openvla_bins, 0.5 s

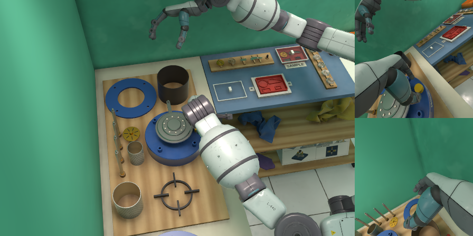R -43 -296 1384, -37 92 13, -87 -39 29, 93, tips 22 1 153, 30 114 155, 6 115 154. L 78 16 1382, 1 59 81, 8 81 -59, 31, tips 21 -23 153, 22 -94 155, 9 -55 93. Base. Camera 2049, -1 -59 -81

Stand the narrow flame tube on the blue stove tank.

128 128 128 128 128 128 163 128 132 128 128 126 128 128 127 128 129 134 89 153 106 81 67 128 128 128 128 128 128 128 128 128 128 128 128
